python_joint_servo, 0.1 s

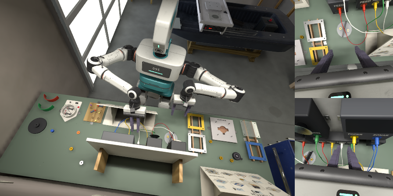R joints 110 22 -101 101 -100 67 78, 541 -7 217, 48 19 -86, 13 -98 -14, 25. L joints 108 62 -84 135 -78 100 87, 339 236 222, 17 5 -98, 22 -98 -1, 80. Torso joints 404. Base. Camera 837 113 1112, -52 -11 -85, -30 95 6
right.servo_j([1.919, 0.391, -1.759, 1.768, -1.739, 1.173, 1.364])
right.gripper.move(0.025)
left.servo_j([1.886, 1.075, -1.460, 2.357, -1.362, 1.738, 1.515])
left.gripper.move(0.080)
torso.move(0.404)
base.move(0.000, 0.000, 0.000)

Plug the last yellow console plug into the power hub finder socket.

right.servo_j([1.984, 0.507, -1.741, 1.850, -1.708, 1.225, 1.324])
left.servo_j([1.868, 0.914, -1.480, 2.367, -1.368, 1.676, 1.695])
